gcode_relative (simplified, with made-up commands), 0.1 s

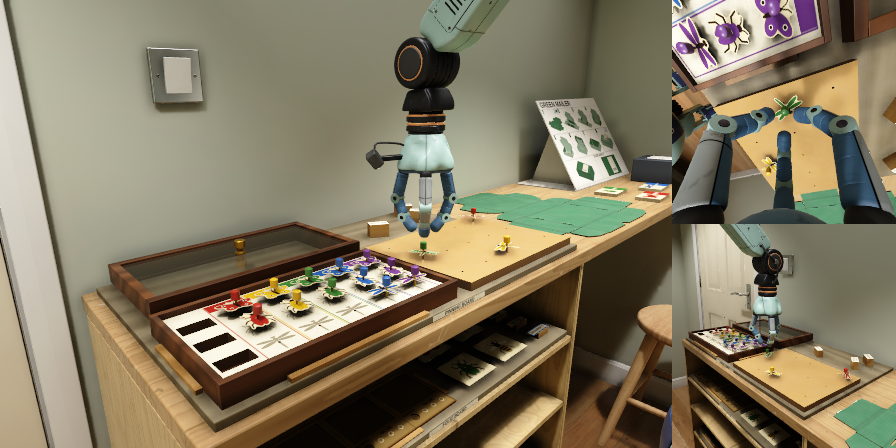R 426 -19 85, -1 0 -100, 65 -76 -1, 26, tips 0 -21 147, 18 11 147, -18 11 147. Base. Camera -35 561 291, 74 -62 -27, -65 -76 -3

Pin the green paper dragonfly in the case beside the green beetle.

G91 G1 X-0.1 Y0.0 Z-3.9
